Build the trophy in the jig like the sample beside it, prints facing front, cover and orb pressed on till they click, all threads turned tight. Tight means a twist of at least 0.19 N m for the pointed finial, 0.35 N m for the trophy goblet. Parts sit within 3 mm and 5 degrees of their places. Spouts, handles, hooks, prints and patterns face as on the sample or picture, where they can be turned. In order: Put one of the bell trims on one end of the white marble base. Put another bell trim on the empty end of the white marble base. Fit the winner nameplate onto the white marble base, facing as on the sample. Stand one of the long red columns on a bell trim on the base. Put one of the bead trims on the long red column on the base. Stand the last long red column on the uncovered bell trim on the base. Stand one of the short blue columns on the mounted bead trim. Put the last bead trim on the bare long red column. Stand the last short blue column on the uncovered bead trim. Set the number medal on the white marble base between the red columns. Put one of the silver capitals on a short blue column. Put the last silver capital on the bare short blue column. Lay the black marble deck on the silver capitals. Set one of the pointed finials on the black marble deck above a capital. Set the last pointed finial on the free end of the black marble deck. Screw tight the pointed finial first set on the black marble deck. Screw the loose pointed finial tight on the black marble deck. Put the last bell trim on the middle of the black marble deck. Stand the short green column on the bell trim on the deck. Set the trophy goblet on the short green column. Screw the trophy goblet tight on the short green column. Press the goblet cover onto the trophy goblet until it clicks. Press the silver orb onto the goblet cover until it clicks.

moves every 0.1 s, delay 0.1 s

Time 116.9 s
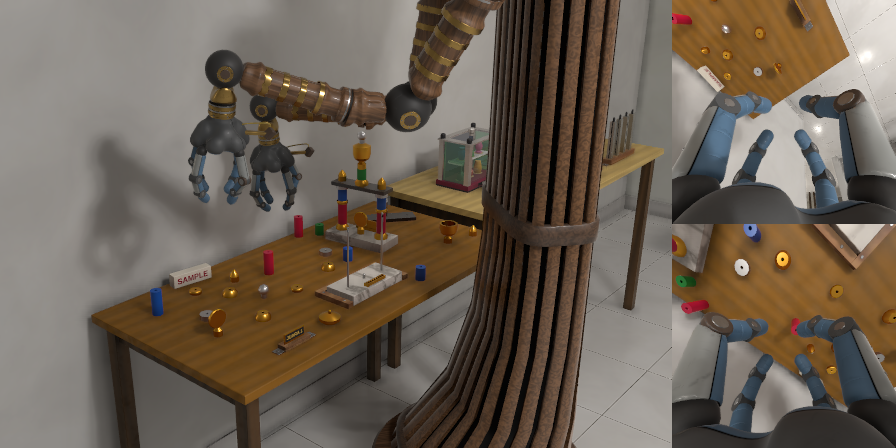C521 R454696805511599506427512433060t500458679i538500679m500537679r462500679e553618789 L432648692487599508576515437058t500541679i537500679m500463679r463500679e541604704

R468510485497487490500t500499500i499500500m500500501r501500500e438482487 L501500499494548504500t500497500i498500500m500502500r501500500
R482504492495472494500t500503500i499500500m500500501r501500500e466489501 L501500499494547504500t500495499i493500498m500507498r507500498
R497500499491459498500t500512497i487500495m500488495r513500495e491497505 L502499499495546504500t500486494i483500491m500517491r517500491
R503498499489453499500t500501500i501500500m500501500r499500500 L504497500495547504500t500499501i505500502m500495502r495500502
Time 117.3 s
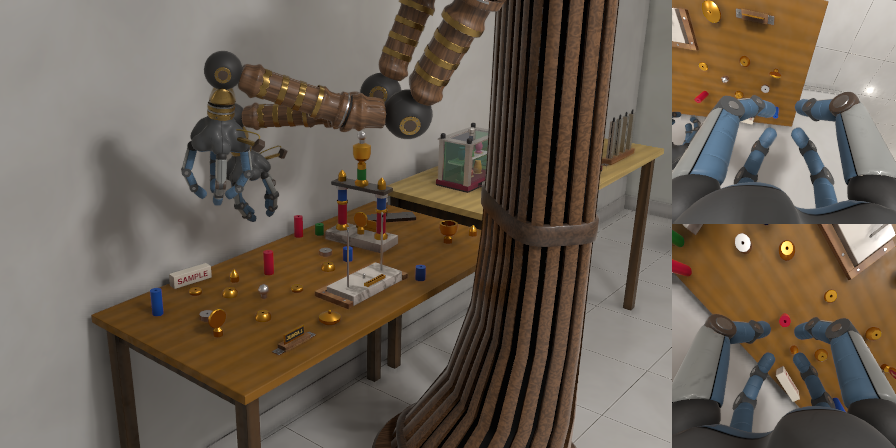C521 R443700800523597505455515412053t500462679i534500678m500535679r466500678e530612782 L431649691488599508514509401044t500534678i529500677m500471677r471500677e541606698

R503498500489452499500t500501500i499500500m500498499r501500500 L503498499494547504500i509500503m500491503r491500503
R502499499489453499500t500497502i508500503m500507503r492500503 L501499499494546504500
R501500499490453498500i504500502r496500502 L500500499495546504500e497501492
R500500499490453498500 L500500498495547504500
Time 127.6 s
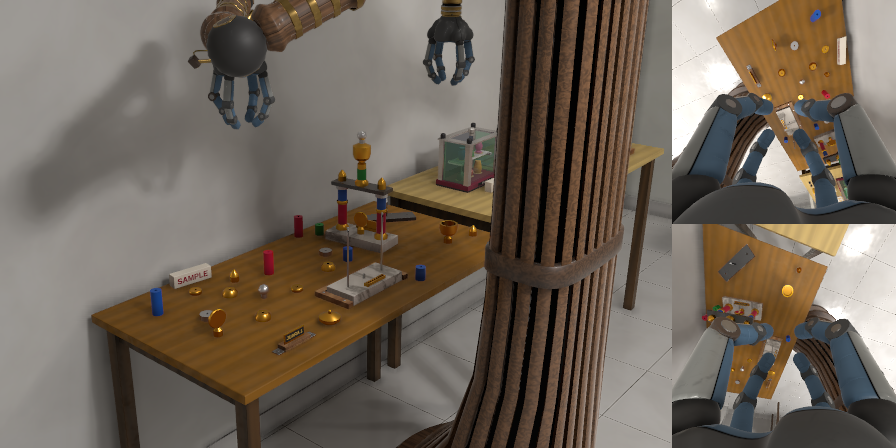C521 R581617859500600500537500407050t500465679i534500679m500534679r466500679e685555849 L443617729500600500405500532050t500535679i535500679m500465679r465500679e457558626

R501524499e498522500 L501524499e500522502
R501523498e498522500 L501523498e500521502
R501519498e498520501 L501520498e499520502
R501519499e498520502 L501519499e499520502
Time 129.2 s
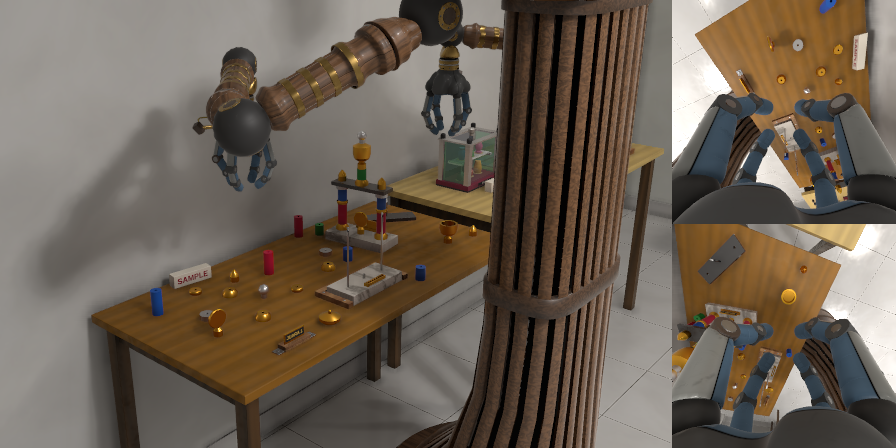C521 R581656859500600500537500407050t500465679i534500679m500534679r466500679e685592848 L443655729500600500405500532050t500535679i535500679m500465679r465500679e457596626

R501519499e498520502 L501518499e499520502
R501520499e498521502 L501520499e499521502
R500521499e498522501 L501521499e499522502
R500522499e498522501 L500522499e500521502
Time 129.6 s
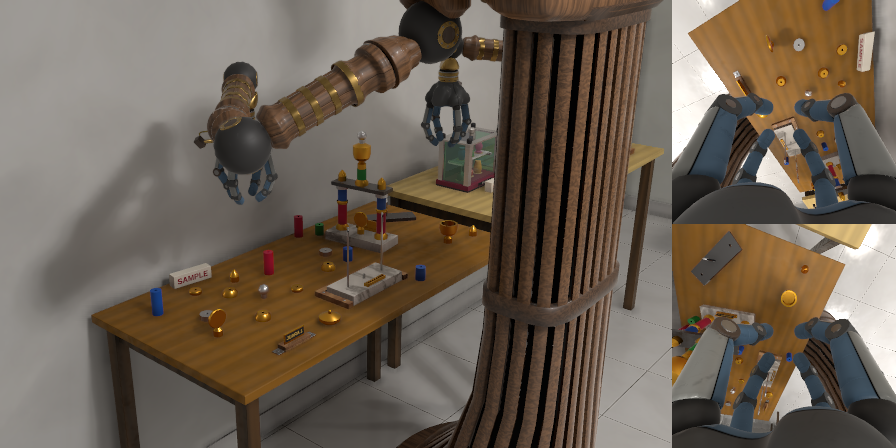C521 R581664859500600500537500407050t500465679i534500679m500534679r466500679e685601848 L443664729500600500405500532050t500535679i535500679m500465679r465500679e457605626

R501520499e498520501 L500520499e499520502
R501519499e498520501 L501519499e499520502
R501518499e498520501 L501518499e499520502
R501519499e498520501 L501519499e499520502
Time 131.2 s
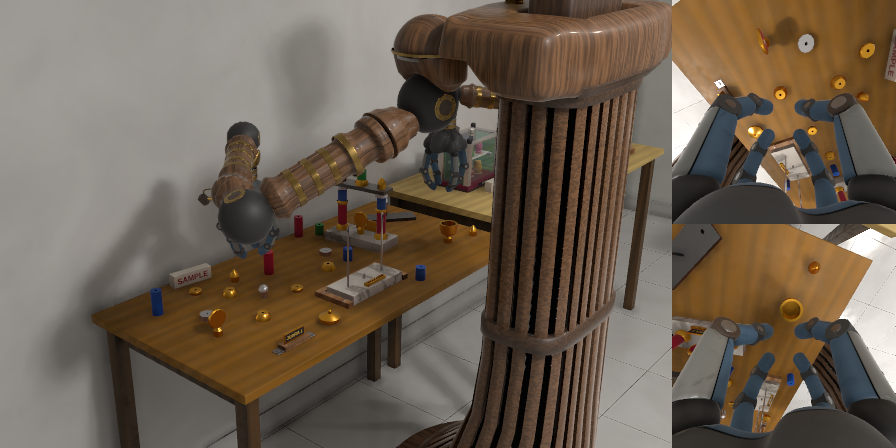C521 R581699859500600500537500407050t500465679i534500679m500534679r466500679e685637849 L443699729500600500405500532050t500535679i535500679m500465679r465500679e457641626

hold
R501501499
hold
hold
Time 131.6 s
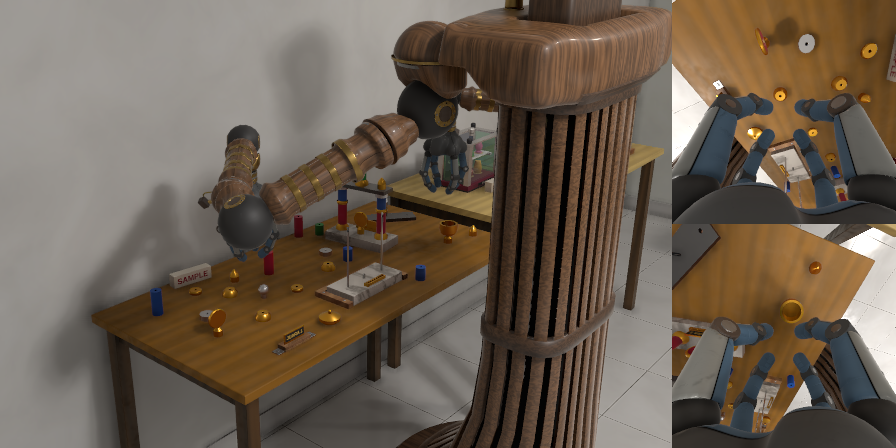C521 R581701859500600500537500407050t500465679i534500679m500534679r466500679e685638849 L443700729500600500405500532050t500535679i535500679m500465679r465500679e456642626

hold
L501500500t500508503i512500504m500493503r488500504
Lt500530507i536500508m500471507r464500508
Lt500551505i581500497m500445505r419500497
Lt500559498i589500484m500435498r412500484
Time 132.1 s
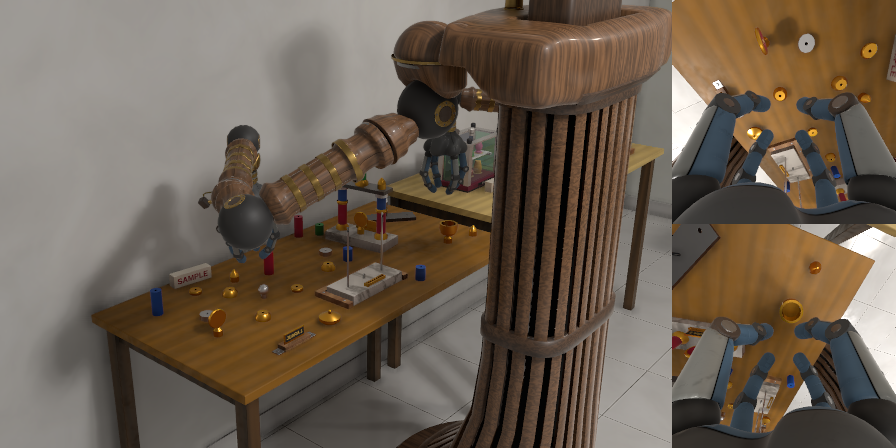C521 R581701859500600500537500407050t500465679i534500679m500534679r466500679e685639849 L443700729500600500405500532067t500544682i546500683m500457682r454500683e456643626

Lt500547493i568500478m500450493r432500478
Lt500526494i534500482
Lt500512497i513500490r484500489
Li509500493r487500490
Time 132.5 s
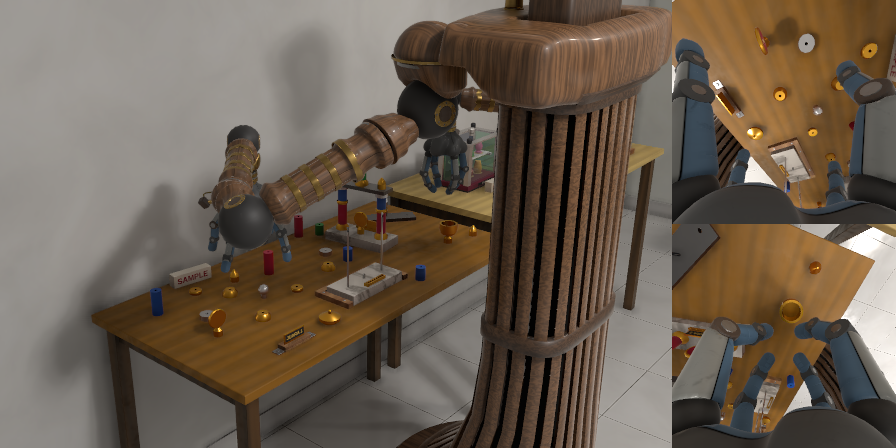C521 R581701859500600500537500407050t500465679i534500679m500534679r466500679e685639849 L443700729500600500405500532192t500606680i632500669m500394680r367500667e456643626

hold
Lt500496500i512500490m500502500
L501499499t500488500m500508500
L501497499t500488500m500513500
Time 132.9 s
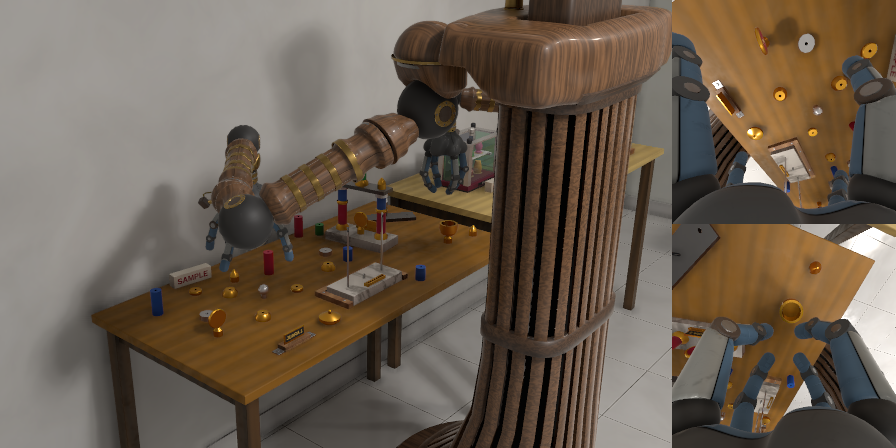C521 R581701859500600500537500407050t500465679i534500679m500534679r466500679e685639849 L443700729500600500405500532195t500609679i639500664m500391679r355500658e456643626

L501495501t500490500m500512500e496494502
L502493503t500494500m500512500e492487504
L505494506t500495500m500512500e489482506
L508495509t500495499m500512500e490486509
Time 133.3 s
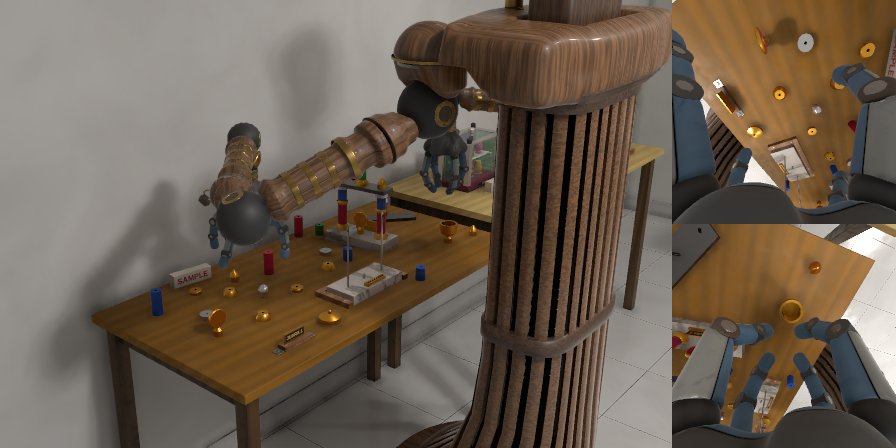C521 R581701859500600500537500407050t500465679i534500679m500534679r466500679e685639849 L444698729500600500405500532170t500595679i644500659m500406679r354500658e455640626

L509496513t500494499m500512500e492495514
L511498516t500493500m500512500e493501518
L512501518t500492500m500512500e494503520
L513503519t500491500m500512500
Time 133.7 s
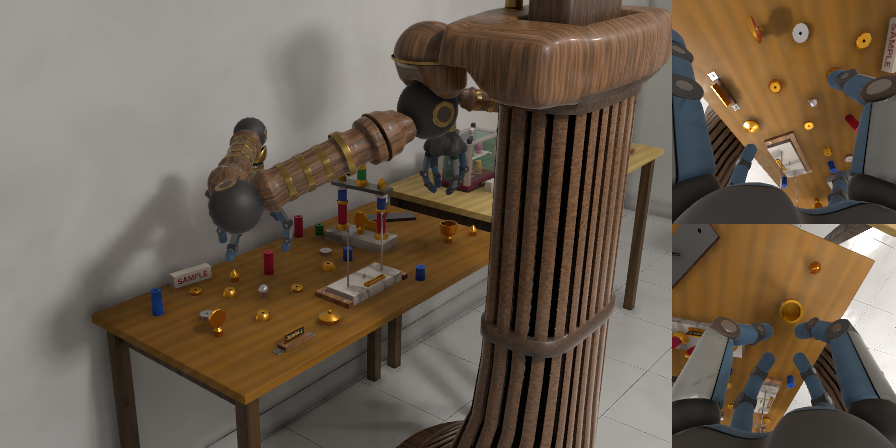C521 R581701859500600500537500407050t500465679i534500679m500534679r466500679e685639849 L447697734500600500405500532151t500589679i644500659m500418679r354500658e451636631

L514504519t500491500m500512500
L514504519t500492500m500512500
L513504520t500492500m500512500
L513505520500501500500t500492500m500512500
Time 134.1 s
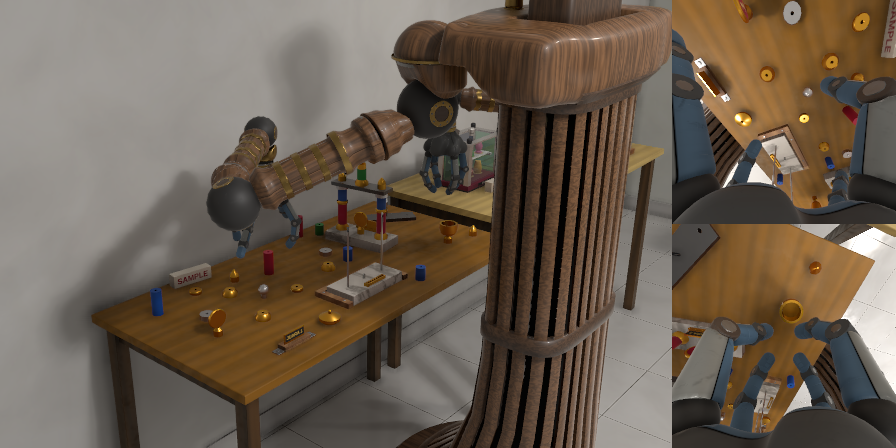C521 R581701859500600500537500407050t500465679i534500679m500534679r466500679e685638849 L453699744500600500405500532124t500577679i644500659m500434679r354500658e449638641

L513506519t500490500m500512500
L513506518t500488500m500512500
L513506518t500488500m500512497
L513507519t500488500m500512492
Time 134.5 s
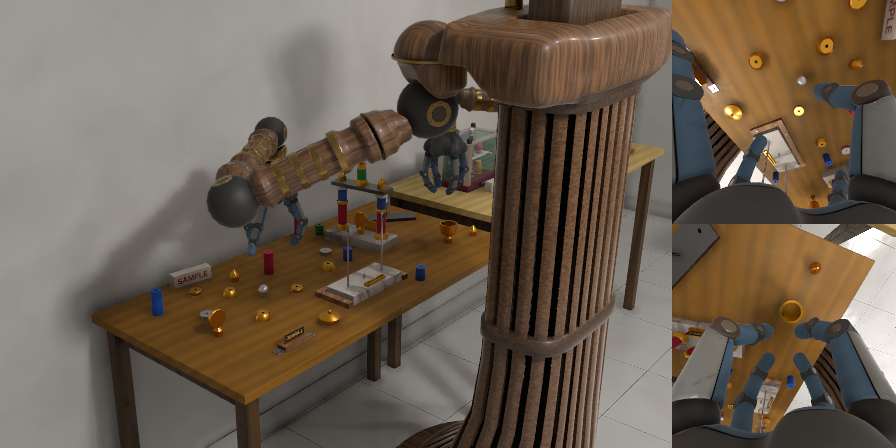C521 R581701859500600500537500407050t500465679i534500679m500534679r466500679e685638849 L458701753500600499406500533098t500566679i644500659m500448679r354500658e447641651

L513507519t500488500m500511489
L513507518t500488500m500506493
L513507518t500488496m500505493
L513508519501501500500t500488491m500503495
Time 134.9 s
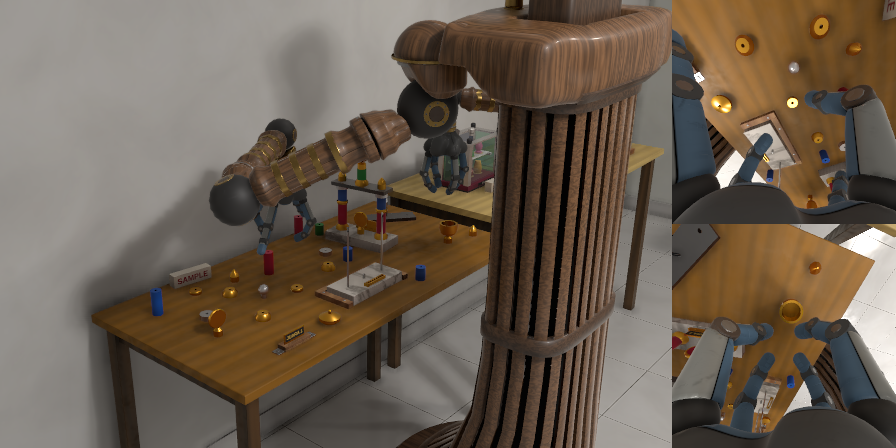C521 R581701859500600500537500407050t500465679i534500679m500534679r466500679e685638849 L464705762500600499406500533069t500551679i644500659m500462669r354500658e447643660

L512508519t500489488
L512508518t500495494
L513508518t500496494
L512509518t500496499i501500499m500505498r501500500
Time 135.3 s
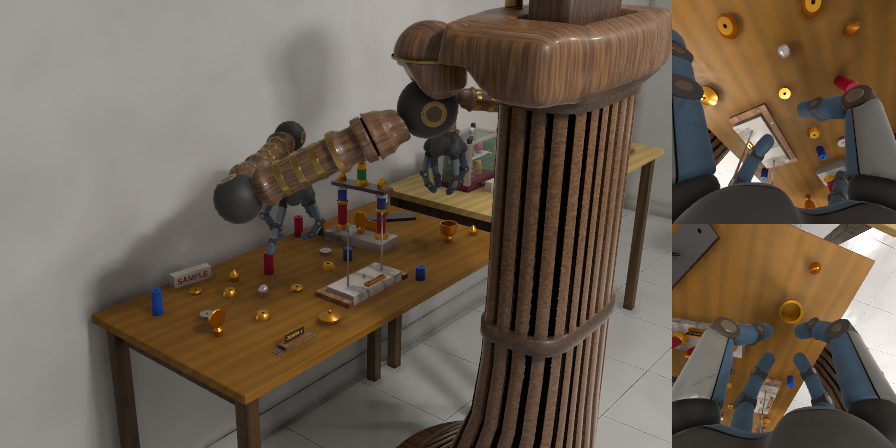C521 R582701859500600500537500407050t500465679i534500679m500534679r466500679e685638849 L469709771500600500406500534052t500537668i644500659m500465664r354500658e448646670

L512509517t500502501i502500498m500501500r500500499
L512509517t500500498m500500501r499500499
L512509518t500500498i503500497m500498501e503502521
L512509518r499500500
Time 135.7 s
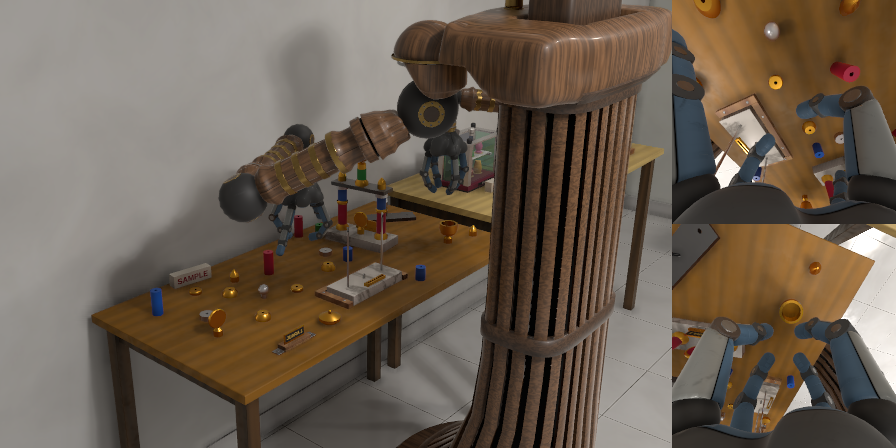C521 R582701859500600500537500407050t500465679i534500679m500534679r466500679e685638849 L474713780500600500406500534050t500537667i643500660m500467664r355500658e449648679

L512510517t500499499i504500496
L512511517
L512510517
L511511517
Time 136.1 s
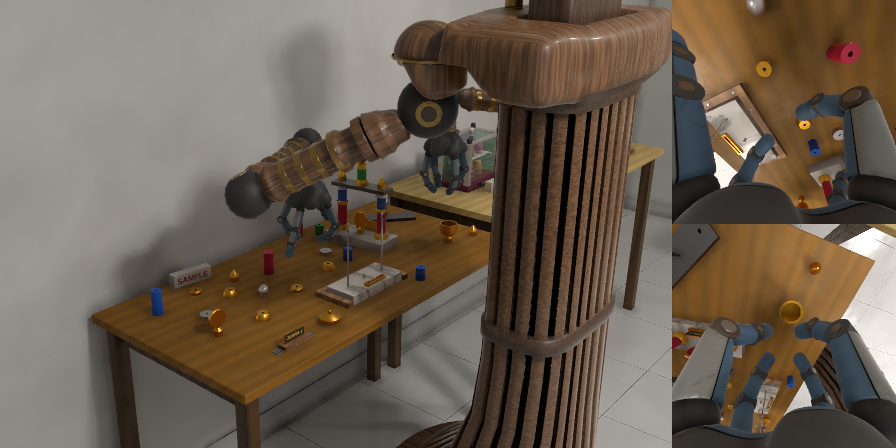C521 R582701859500600500537500407050t500465679i534500679m500534679r466500679e685638849 L480718788500600500406500534049t500535664i643500660m500466664r353500657e451650688

L511512516501501500500
L512512516
L511513516
L510513515
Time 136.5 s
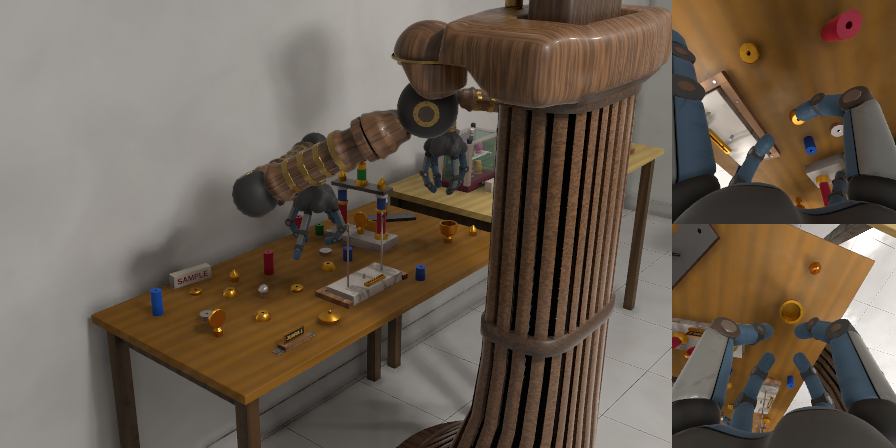C521 R582701859500600500537500407050t500465679i534500679m500534679r466500679e685638849 L484723796500600500406500535049t500535664i643500660m500466664r354500657e454652696

L510514514
L510515513
L508515511
L507514509e510509511
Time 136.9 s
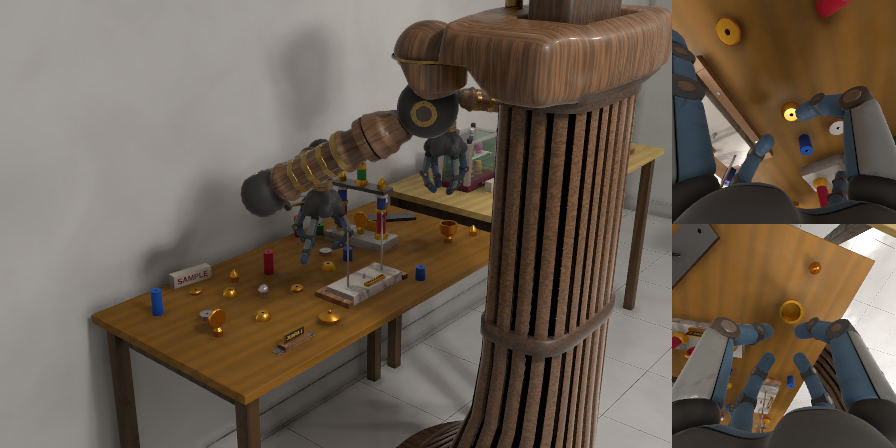C521 R582701859500600500537500407050t500465679i534500679m500534679r466500679e685638849 L489730803500600500406500535049t500535664i643500660m500466664r354500657e458655704

L505513507e510510508
L505512505e508508507
L503511503e506505506
L502509502e505504505
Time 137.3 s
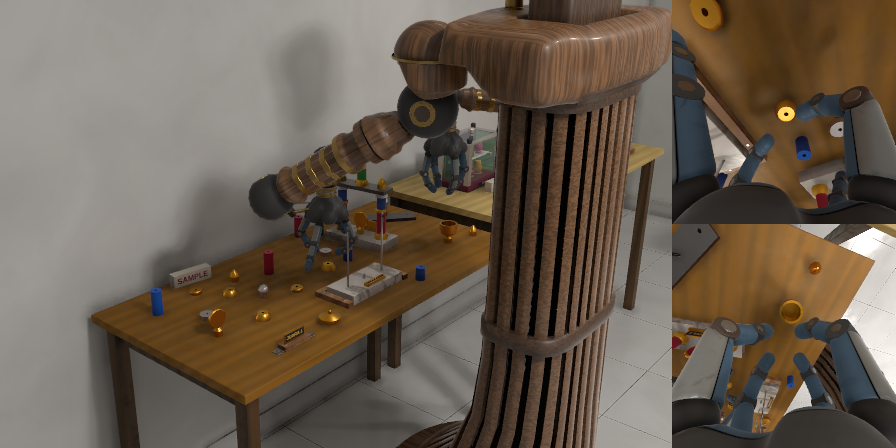C521 R582701859500600500537500407050t500465679i534500679m500534679r466500679e685639849 L491735807500600500406500535049t500535664i643500660m500466664r354500657e462658707

L501507501
L501506500
L501504499500501500500
L500503499
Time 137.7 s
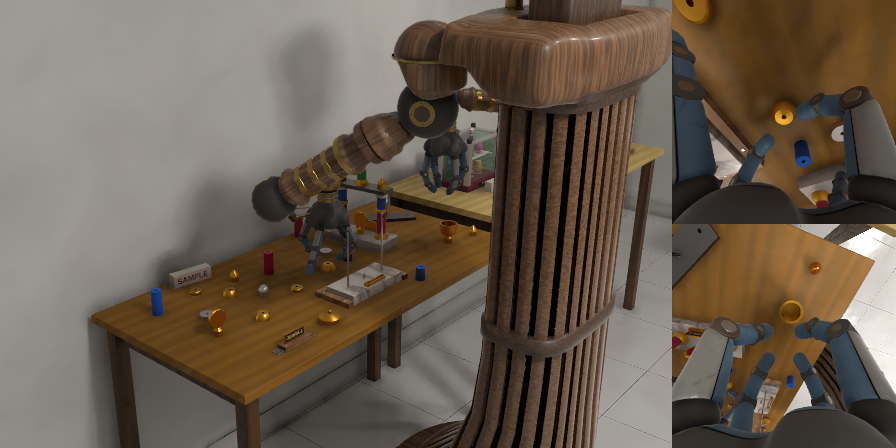C521 R582701859500600500537500407050t500465679i534500679m500534679r466500679e685639849 L492740808500600500406500535049t500535664i643500660m500466664r354500657e463660708

hold
hold
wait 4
L499499499
hold
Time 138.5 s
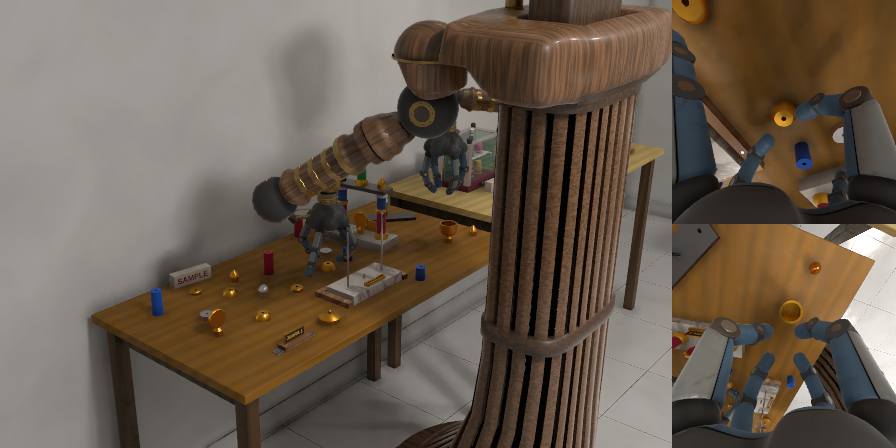C521 R582701859500600500537500407050t500465679i534500679m500534679r466500679e685639849 L492741808500600500407500535049t500535664i643500660m500466664r354500657e463660708

hold
hold
L501501499
L501504499
L500507498
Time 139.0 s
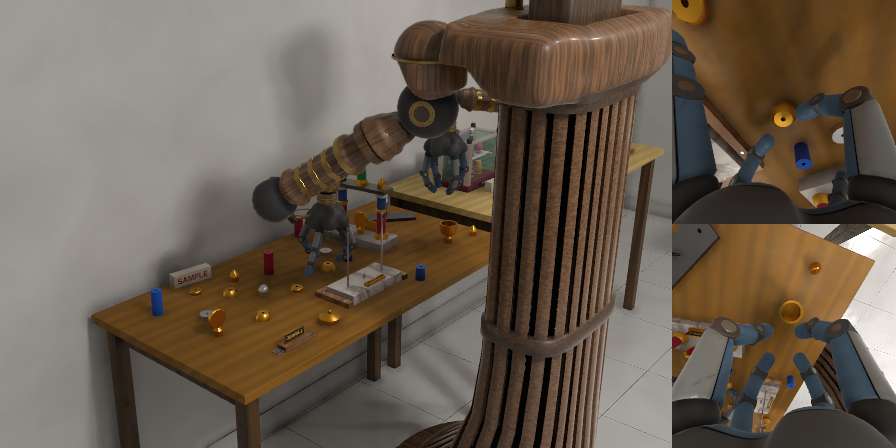C521 R582701859500600500537500407050t500465679i534500679m500534679r466500679e685639849 L491741808500600500406500535049t500535664i643500660m500466664r354500657e463660708

L500509498
L500511499
L500511499
L500511499
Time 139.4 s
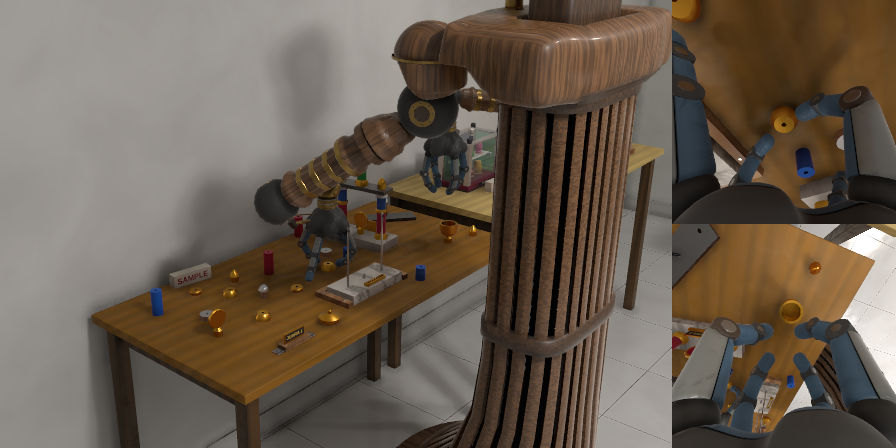C521 R582701859500600500537500407050t500465679i534500679m500534679r466500679e685639849 L492745808500600500407500535049t500535664i643500660m500466664r354500657e465661708

L500510499
L501507499
L501506499
Lm500499501
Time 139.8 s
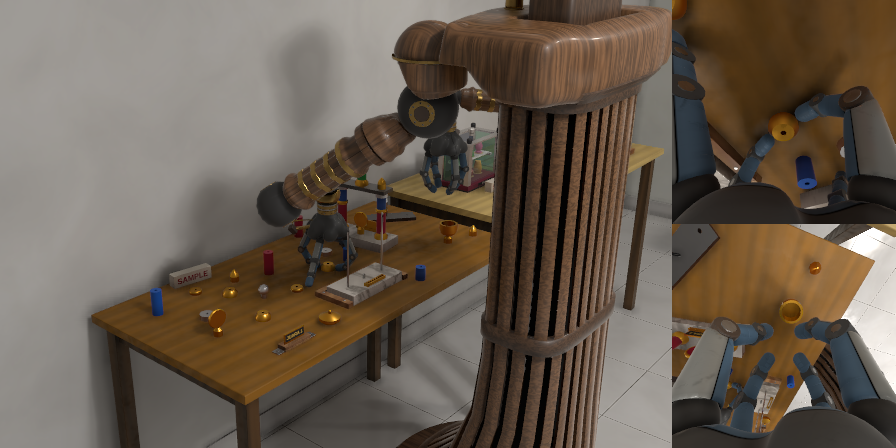C521 R582701859500600500537500407050t500465679i534500679m500534679r466500679e685638849 L491749808500600500406500535048t500534663i643500660m500466663r354500657e466663708

Lt500501502
hold
Lt500502503m500498503
Lt500498501i503500497m500503501
L501503498t500496500m500505500
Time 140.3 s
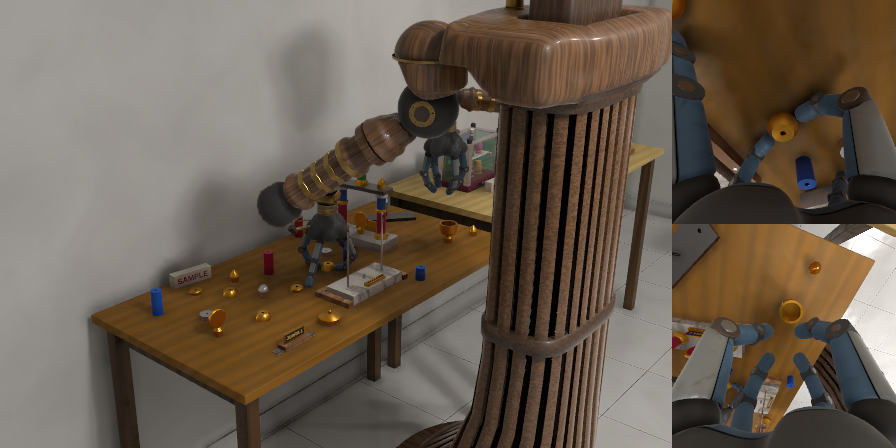C521 R582701859500600500537500407050t500465679i534500679m500534679r466500679e685639849 L491749808500600500406500535048t500534663i643500660m500466663r354500657e466663708

L501501498
Lt500497500m500505500
Lm500504501
Lt500503501i503500497m500501500
Lt500502500i500500499m500501499r503500503
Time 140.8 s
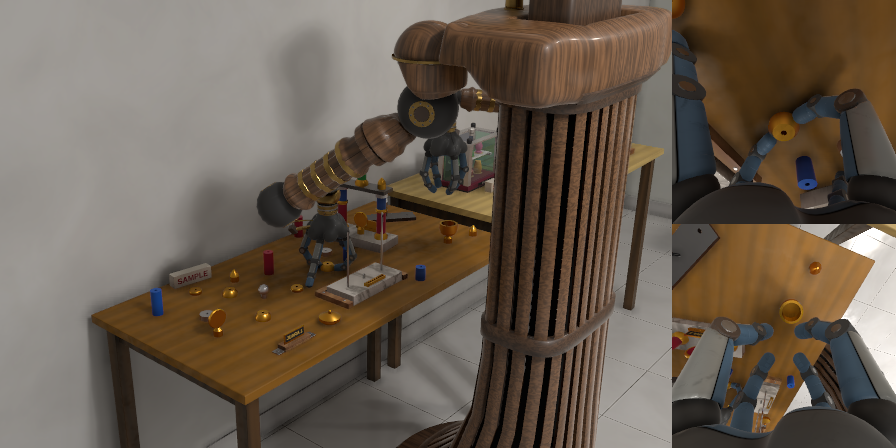C521 R582701859500600500537500407050t500465679i534500679m500534679r466500679e685639849 L492749808500600500407500535039t500530663i642500661m500471663r354500657e466663708

Lt500499499i499500501m500504498r505500505
Li498500501r506500505
L500499499i499500501r505500504
L500494499
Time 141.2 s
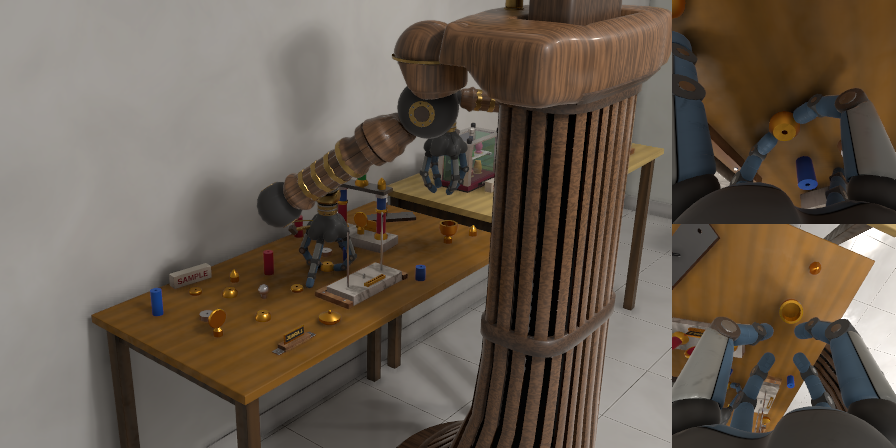C521 R582701859500600500537500407050t500465679i534500679m500534679r466500679e685639849 L492749808500600500407500535039t500531662i640500663m500472662r359500662e466663708

L501487499501498500500t500498499i495500503m500502499r501500501
L505476501500495500500i498500501
L510467503500492500500
L517462506500490500500i496500503r499500499
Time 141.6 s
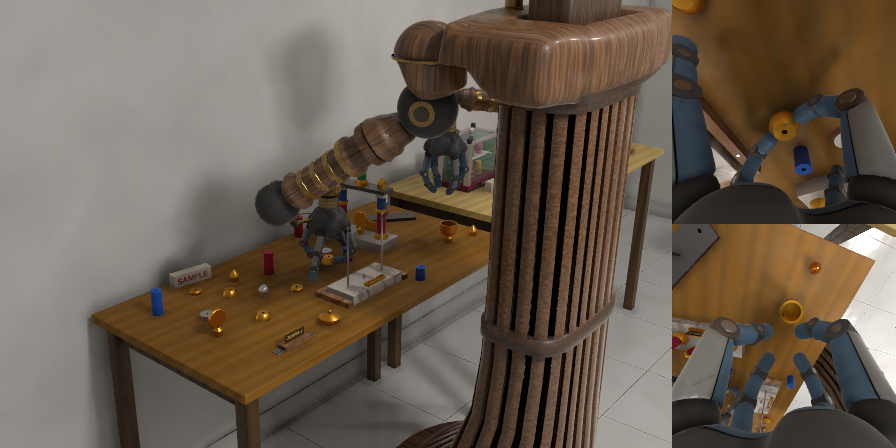C521 R581701859500600500537500407050t500465679i534500679m500534679r466500679e685639849 L492744809500600500405500532039t500531662i636500666m500473662r363500666e465662708

L523460507500487500500e501491517
L528460506500486500500
L530461504500486500500r501500501
L532462500500485499500
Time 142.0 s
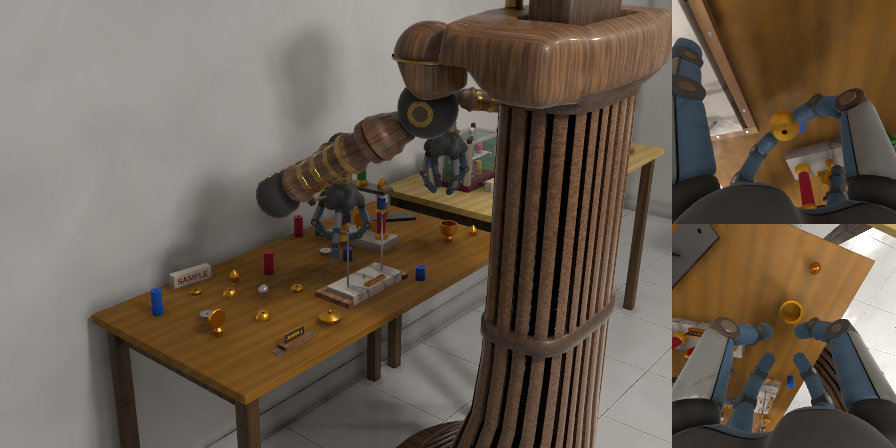C521 R582701859500600500537500407050t500465679i534500679m500534679r466500679e685639849 L503725812500600501401499511039t500531662i632500668m500473662r362500665e465659713

L532463495500484499500e506495516
L532464490500485500500r500500499e496481516
L530465485499485500500e486466516
L528466478499485499500e482461512
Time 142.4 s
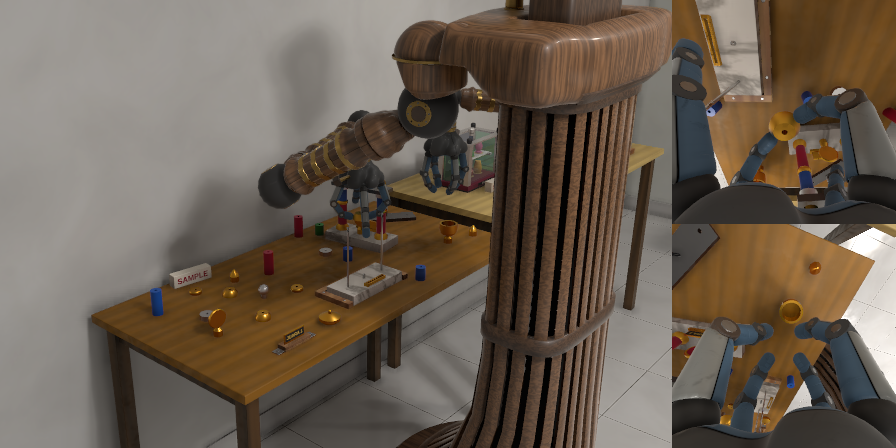C521 R582701859500600500537500407050t500465679i534500679m500534679r466500679e685639849 L516710811499600502401499490039t500531662i632500669m500473662r364500666e466655720

L525468472500486499500e483464506
L520473469500488499500e484466502
L515479468499490499500e485467500
L510486471499492499500e489480496
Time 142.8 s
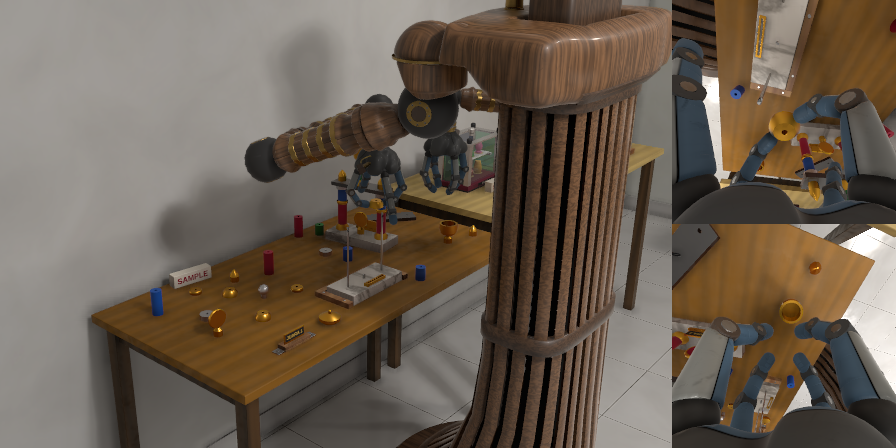C521 R582701859500600500537500407050t500465679i534500679m500534679r466500679e685639849 L528696799499600502406499467039t500531662i632500669m500473662r368500669e458639722

L506492476499494499500e494495493
L503498483499496499500
L502501490499498499500
L501502495
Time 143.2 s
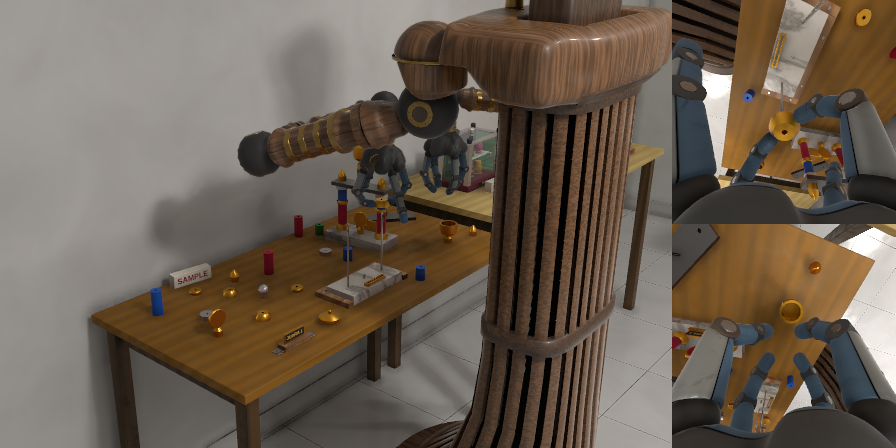C521 R582701859500600500537500407050t500465679i534500679m500534679r466500679e685639849 L530693790499600502409500459039t500531662i632500669m500473662r368500669e455635719

L500501498499500500500
hold
hold
L501502498
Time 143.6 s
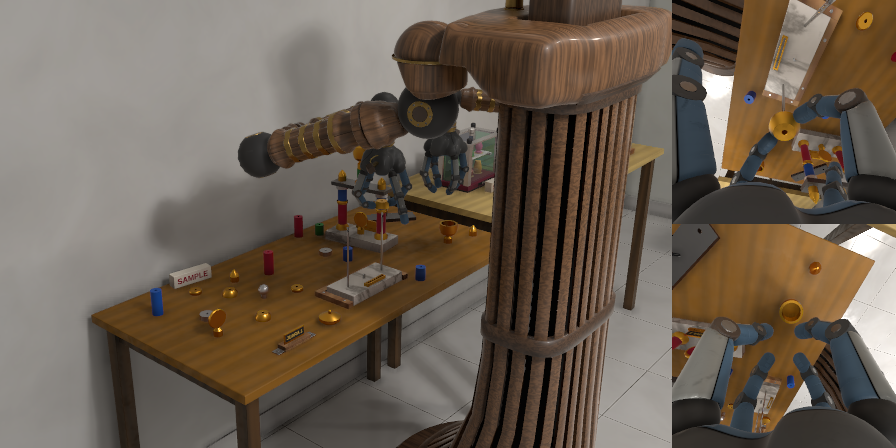C521 R582701859500600500537500407050t500465679i534500679m500534679r466500679e685639849 L530693790500600500409500459039t500531662i632500669m500473662r368500669e455635719

L501505498
L501507499500500501500
L500508499
L500507498
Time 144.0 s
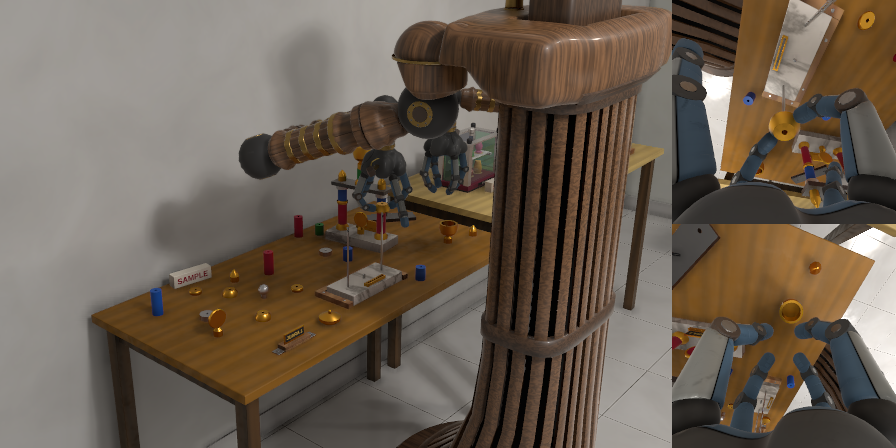C521 R582701859500600500537500407050t500465679i534500679m500534679r466500679e685639849 L531696790499600500409499459039t500531662i632500669m500473662r368500669e455636719

L500506498
L500505499
L500504499
hold
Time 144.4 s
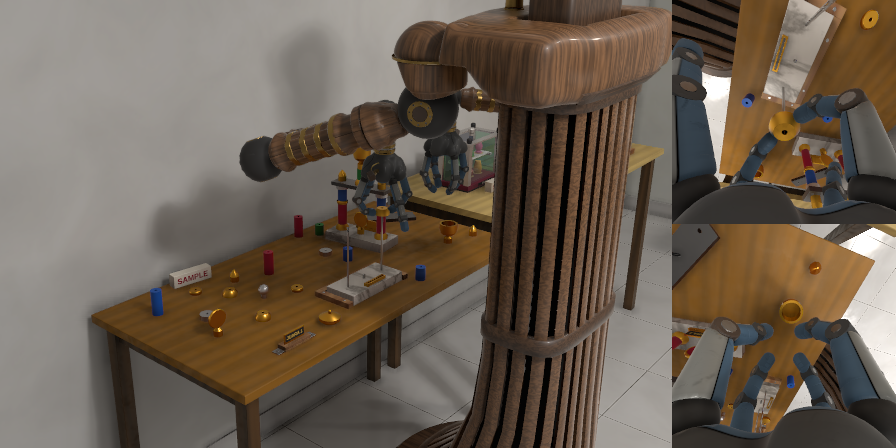C521 R582701859500600500537500407050t500465679i534500679m500534679r466500679e685639849 L531699790499600500409499459039t500531662i632500669m500473662r368500669e456638719

hold
hold
L500506499
L500514499
L499523498
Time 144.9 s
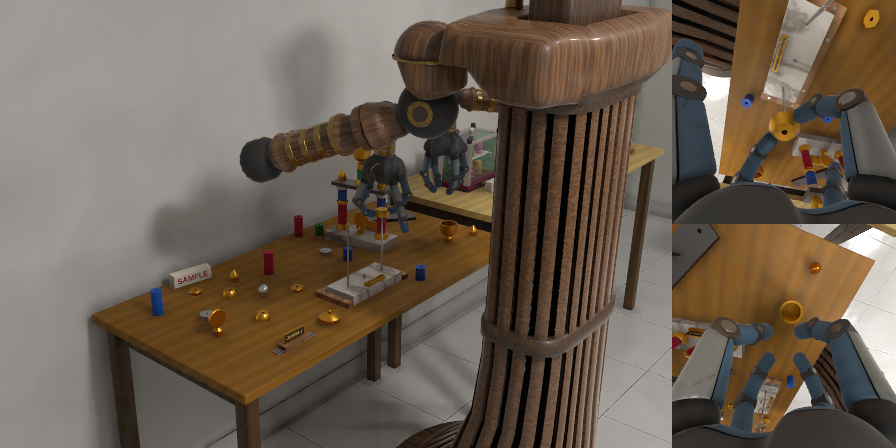C521 R582701859500600500537500407050t500465679i534500679m500534679r466500679e685639849 L531699790499600500409499459039t500531662i632500669m500473662r368500669e456639719

L498529497
L498531497e503511494
L499531498500500501500m500502500r495500496
L499524498501500507500t500499500m500501500r498500499
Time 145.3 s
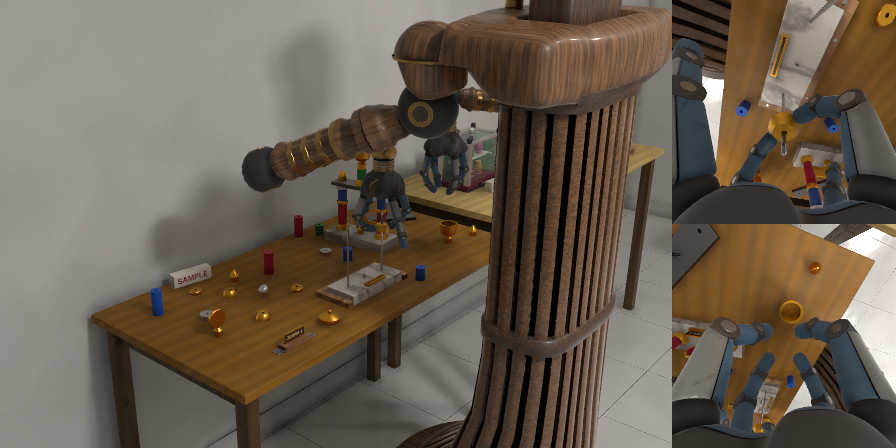C521 R582701859500600500537500407050t500465679i534500679m500534679r466500679e685639849 L530712789499600500409499459039t500530662i632500669m500472662r368500669e457644716

L500515498501500513500t500501500r499500500
L501509499501501516500
L501508499502502517500t500500501
L501508498502502517500t500499500e517492532
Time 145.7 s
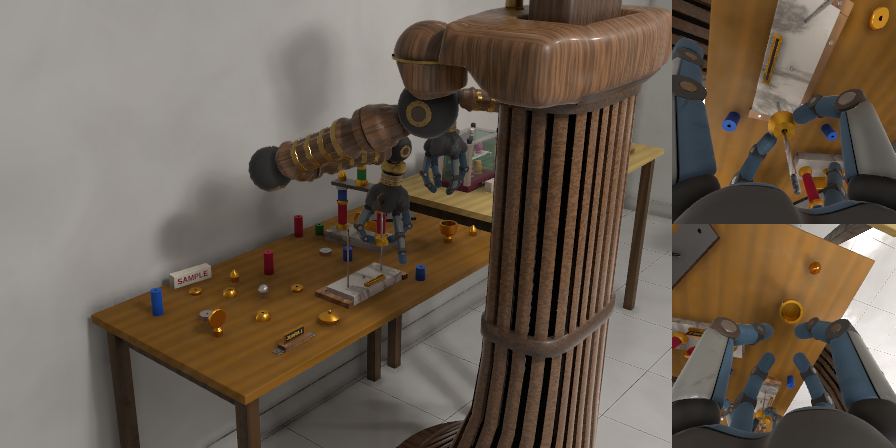C521 R582701859500600500537500407050t500465679i534500679m500534679r466500679e685639849 L530721789483599500410485459040t500530662i632500669m500471663r368500669e461644723

L502508498501502517500e519485537
L501508498501502517500e523478542
L501508499501503517500m500503498e526477542
L502508499500503517500e531479542
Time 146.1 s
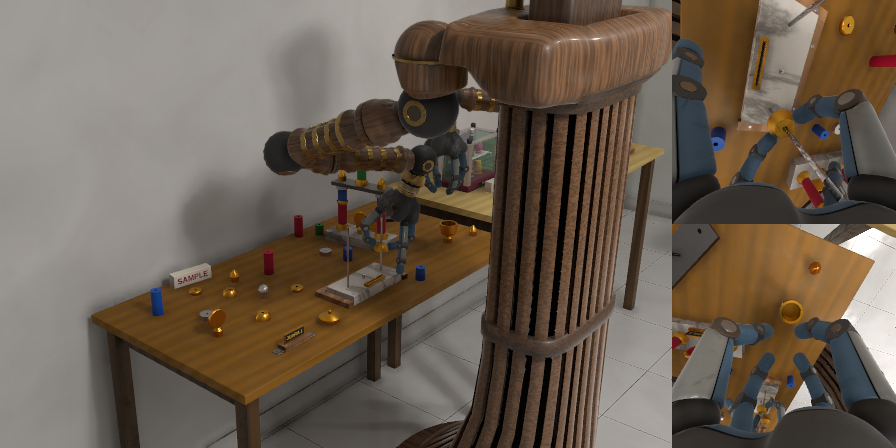C521 R582701859500600500537500407050t500465679i534500679m500534679r466500679e685638849 L529724789458591503416462461039t500530662i632500669m500471663r369500669e469638739

L502510498500503516500e533481539
L501518499500502510500m501503499e527490527
L500525499e516502512
L499523498
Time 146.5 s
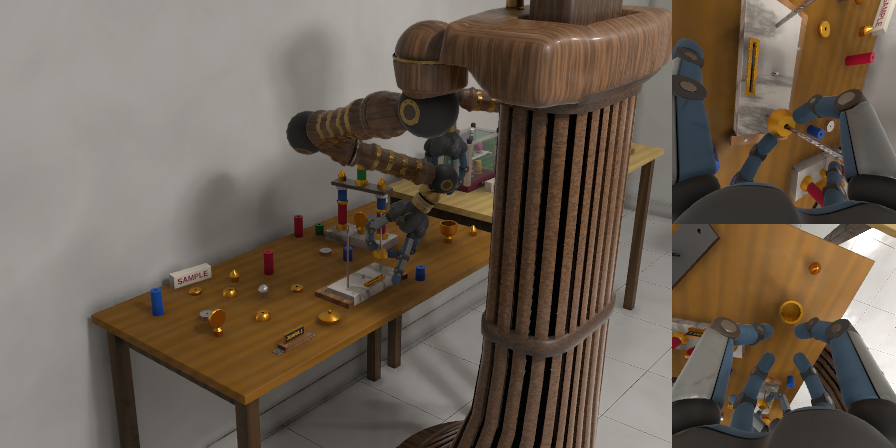C521 R582701859500600500537500407050t500465679i534500679m500534679r466500679e685639849 L529730789440579505424445465038t500530662i632500669m500472662r369500669e482631755

L499515498500501500500
L499508498
Lm501501501
hold
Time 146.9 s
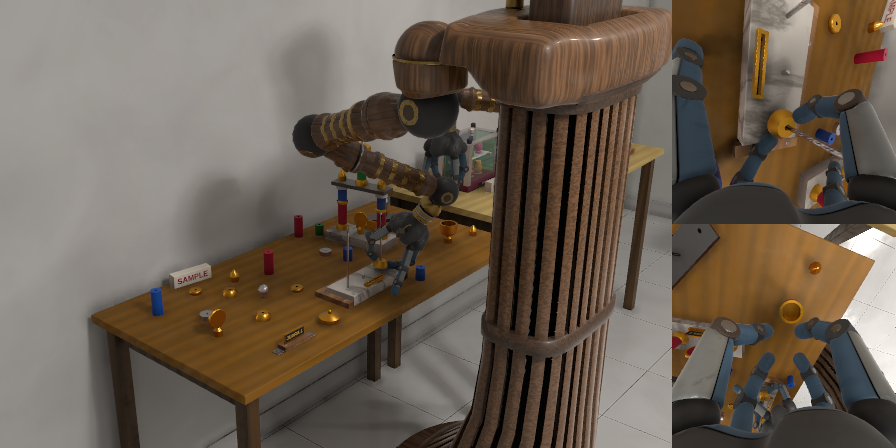C521 R582701859500600500537500407050t500465679i534500679m500534679r466500679e685639849 L529737789439579506425444465036t500530662i632500669m500473661r369500670e485634756

L499500498
Lt500502500m502497502
L501499499t500505502m502493502
L503498500m502492502
L503494499m501492502
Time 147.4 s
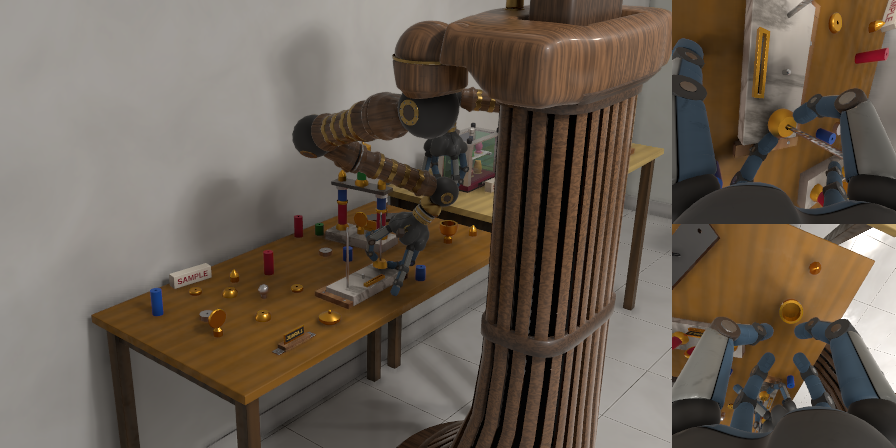C521 R582701859500600500537500407050t500465679i534500679m500534679r466500679e685639849 L530737790439579506424444465039t500531662i632500669m500473661r369500670e485634756

L501487499m500494501
L500478499500500499500i505500496m499497502r494500496
L500473499500499498500i509500493m499500501r492500494
L499477499500498493500i511500491r489500492e482486491
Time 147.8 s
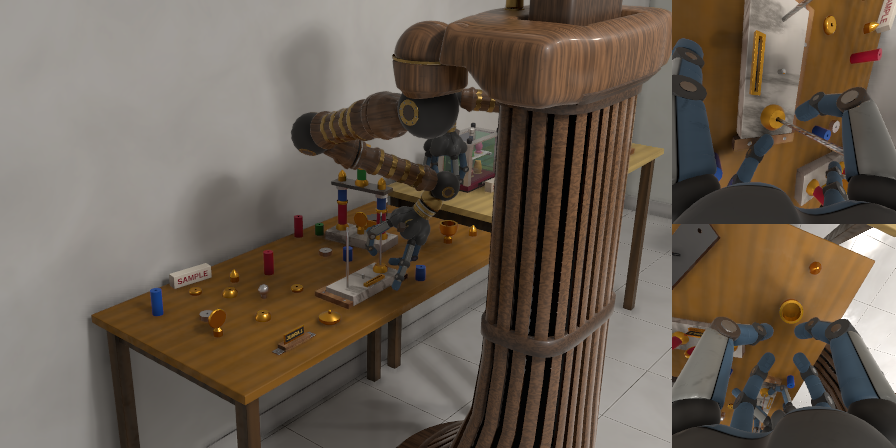C521 R581701859500600500537500407050t500465679i534500679m500534679r466500679e685639849 L530731790440580506424445466050t500534664i632500668m501465663r368500669e483631756

L498485498500497487500i509500493e473488482
L498490499500496483500i506500495r494500495
L498491499499497483500i504500497r495500495
L498491499499498483500
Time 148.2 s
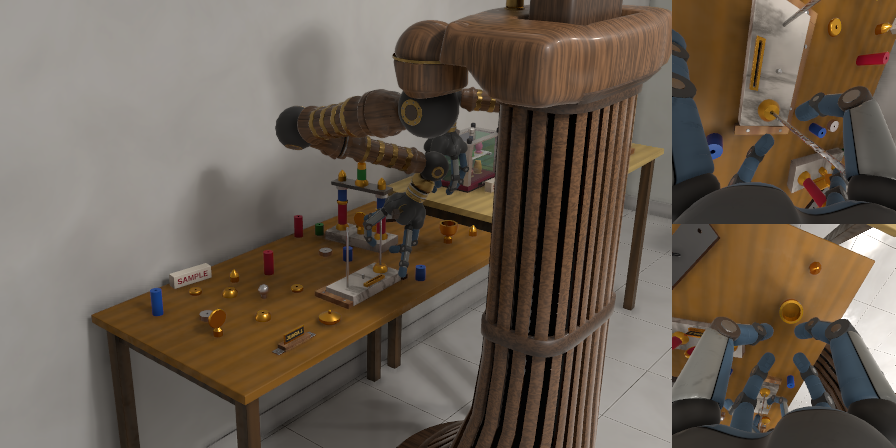C521 R582701859500600500537500407050t500465679i534500679m500534679r466500679e685639849 L530724790454589504417459462049t500534664i644500659m501465664r358500662e473627748

L498491499499498483500r497500497
L498491499499498483500r497500497
L499491499499498483500r497500497
L499489499499499483500
